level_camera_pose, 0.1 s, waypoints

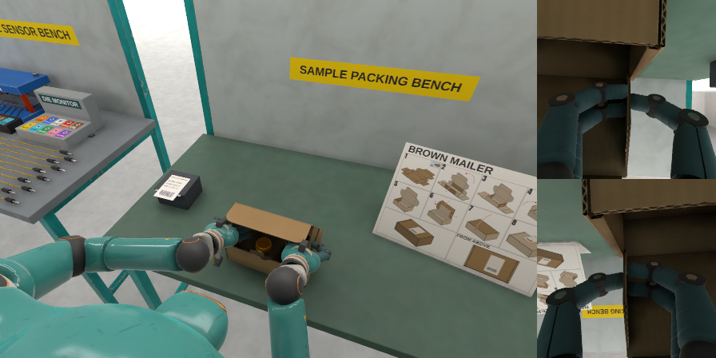R 106 642 485, 35 48 80, -91 -1 40, 0, tips 0 -9 129, 12 6 131, -12 6 129. L -93 645 561, 32 48 81, -93 1 36, 0, tips 0 10 129, 12 -5 130, -12 -5 129. Base. Camera 752, -1 65 76, 100 1 0
R526660371535548580409499540000t500500500i500500500m500500500 L477661390532548581407501536000t500500500i500500500m500500500 B500500500

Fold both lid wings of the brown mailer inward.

R526662371534549580408499540001t500515489i500489493m500489494 L476662390532550581407501537000t500486490i500512492m500512493
